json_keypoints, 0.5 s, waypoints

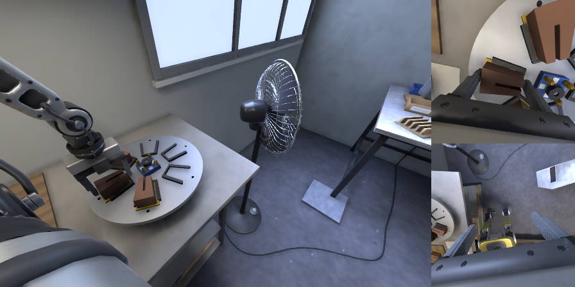R 376 -149 1286, 0 0 -100, 0 -100 0, 110. L 222 436 968, 0 0 -100, 96 -27 0, 83. Base. Head 28 41. Camera 115 40 1351, 67 36 -65, 47 -88 0
{"right": {"points": [375.8, -148.8, 1405.7, 375.8, -83.8, 1285.8, 375.8, -213.8, 1285.7]}, "left": {"points": [222.3, 436.5, 1088.2, 271.8, 422.2, 968.1, 172.1, 450.0, 968.3]}, "base": [0.0, 0.0, 0.000], "head": [0.490, 0.708]}

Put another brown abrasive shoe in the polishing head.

{"right": {"points": [375.5, -148.9, 1405.8, 375.6, -83.9, 1285.8, 375.6, -213.9, 1285.7]}, "left": {"points": [158.7, 484.6, 1135.3, 208.4, 470.7, 1015.2, 108.7, 498.5, 1015.3]}, "head": [0.489, 0.707]}
